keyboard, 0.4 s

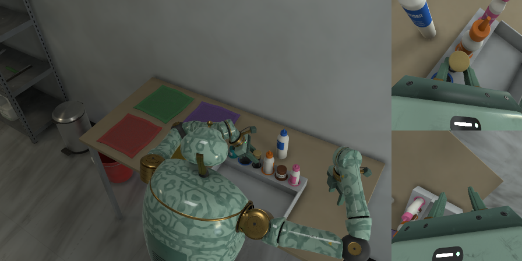R 434 1200 840, 0 100 0, 23 0 -97, 52. L 168 1274 1119, 61 79 -9, -18 2 -98, 32. Base. Camera 1379, -6 70 72, 100 8 0

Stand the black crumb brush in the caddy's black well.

L> r2 w1 z18
